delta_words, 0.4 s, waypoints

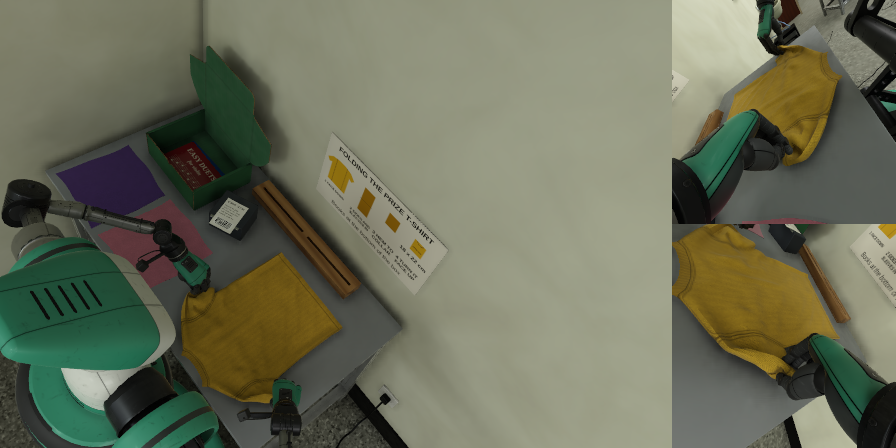R 133 1511 396, 1 100 0, 5 0 100, 0, tips 15 45 122, 20 58 125, 4 55 124, -13 53 122, -27 55 109. L -134 1496 702, 5 100 -3, -83 6 55, 0, tips 12 -60 116, 19 -48 123, 3 -50 124, -13 -49 122, -27 -51 110. Base. Camera 1534, 16 82 54, 98 -19 0

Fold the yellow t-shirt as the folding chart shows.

R right 1 near 2 tipaway 0t504526486i500483493m501494497r500500500 L right 1 away 3 tipaway 1 cw 1 tipleft 1t502515506i502496500m500497501r500495500l499495500 B500500500
